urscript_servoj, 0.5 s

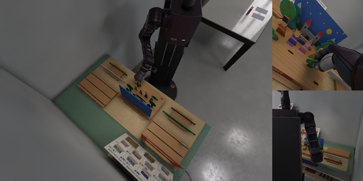R joints -32 13 -6 131 -28 -64 51, 306 -228 934, 16 -10 -98, 84 -51 19, 0, tips 13 32 104, 21 44 105, 5 45 105, -8 35 47, -18 35 43. Torso joints 845. Base. Camera 846 -173 1953, -42 -6 -90, -14 99 0
servoj([-0.5593, 0.2251, -0.1112, 2.2849, -0.4921, -1.1153, 0.8888])
rq_move(255)
set_thumb([0.013, 0.032, 0.104])
set_index([0.021, 0.044, 0.105])
set_middle([0.005, 0.045, 0.105])
set_ring([-0.008, 0.035, 0.047])
set_little([-0.018, 0.035, 0.043])
set_torso([0.845])
set_base([0.000, 0.000, 0.0000])

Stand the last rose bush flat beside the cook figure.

servoj([-0.5555, 0.2290, -0.1067, 2.2787, -0.4853, -1.1125, 0.8887])
set_thumb([0.015, 0.043, 0.101])
set_index([0.018, 0.037, 0.102])
set_middle([0.004, 0.040, 0.102])
set_ring([-0.009, 0.036, 0.047])
